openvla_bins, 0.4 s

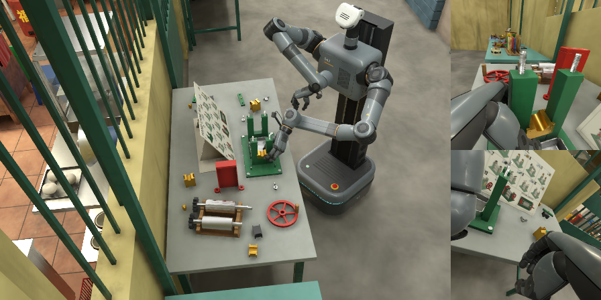R 400 -227 2123, 8 68 73, -94 -19 29, 19, tips 17 29 123, 25 64 125, 6 64 124, -14 64 121. L 203 16 1973, -62 58 53, -6 -70 71, 50, tips 17 -13 124, 27 -80 124, 6 -80 124, -13 -41 64. Base. Camera 1547, -9 -68 -73

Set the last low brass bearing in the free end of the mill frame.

128 128 128 128 128 128 50 128 128 128 128 128 128 128 128 128 128 128 128 138 123 124 128 128 128 134 128 128 128 128 128 128 128 128 128 128 128 128 128 128 128
